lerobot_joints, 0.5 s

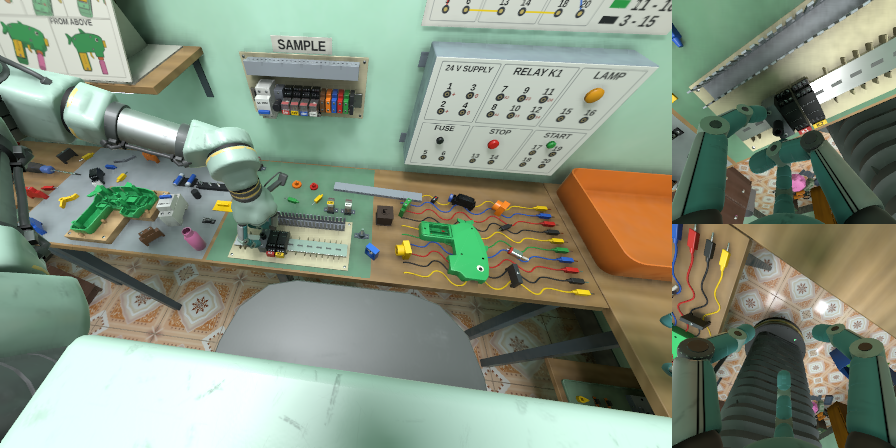R joints 100 112 -84 132 -130 129 -26, 199 -501 159, 0 0 -100, -100 0 0, 73, tips 0 -45 147, 38 22 147, -38 22 147. L joints 109 45 -127 127 -114 75 -32, 390 218 56, 1 0 -100, 0 -100 0, 44, tips 0 -28 106, 27 -16 147, -27 -15 147. Torso joints 320. Base. Head 7 55. Camera 95 8 545, 57 7 -82, 12 -99 0
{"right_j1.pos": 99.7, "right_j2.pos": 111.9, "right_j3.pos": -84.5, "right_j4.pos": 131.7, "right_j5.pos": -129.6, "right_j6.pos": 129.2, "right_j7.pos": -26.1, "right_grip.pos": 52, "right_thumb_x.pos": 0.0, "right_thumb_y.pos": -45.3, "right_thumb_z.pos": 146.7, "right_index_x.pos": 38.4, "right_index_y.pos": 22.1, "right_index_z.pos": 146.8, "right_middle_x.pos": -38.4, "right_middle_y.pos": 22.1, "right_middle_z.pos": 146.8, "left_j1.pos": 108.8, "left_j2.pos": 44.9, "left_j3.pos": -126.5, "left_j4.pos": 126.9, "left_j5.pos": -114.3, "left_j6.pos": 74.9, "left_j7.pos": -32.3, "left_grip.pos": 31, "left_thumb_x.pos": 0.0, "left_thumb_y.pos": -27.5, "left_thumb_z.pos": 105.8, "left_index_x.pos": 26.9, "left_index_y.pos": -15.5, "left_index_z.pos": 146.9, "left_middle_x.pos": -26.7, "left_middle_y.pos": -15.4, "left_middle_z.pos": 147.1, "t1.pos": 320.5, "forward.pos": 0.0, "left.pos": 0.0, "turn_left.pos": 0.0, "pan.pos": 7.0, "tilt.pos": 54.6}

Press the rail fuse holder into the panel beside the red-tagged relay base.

{"right_j1.pos": 99.7, "right_j2.pos": 111.9, "right_j3.pos": -84.5, "right_j4.pos": 131.7, "right_j5.pos": -129.6, "right_j6.pos": 129.2, "right_j7.pos": -26.1, "right_grip.pos": 52, "right_thumb_x.pos": 0.0, "right_thumb_y.pos": -45.3, "right_thumb_z.pos": 146.8, "right_index_x.pos": 38.8, "right_index_y.pos": 22.3, "right_index_z.pos": 146.9, "right_middle_x.pos": -38.8, "right_middle_y.pos": 22.2, "right_middle_z.pos": 146.9, "left_j1.pos": 108.8, "left_j2.pos": 44.9, "left_j3.pos": -126.5, "left_j4.pos": 126.9, "left_j5.pos": -114.3, "left_j6.pos": 74.9, "left_j7.pos": -32.3, "left_grip.pos": 25, "left_thumb_x.pos": 0.0, "left_thumb_y.pos": -27.7, "left_thumb_z.pos": 105.5, "left_index_x.pos": 20.9, "left_index_y.pos": -12.5, "left_index_z.pos": 146.1, "left_middle_x.pos": -21.2, "left_middle_y.pos": -12.4, "left_middle_z.pos": 146.4, "t1.pos": 320.5, "forward.pos": 0.0, "left.pos": -0.1, "turn_left.pos": 0.0, "pan.pos": 7.0, "tilt.pos": 54.6}
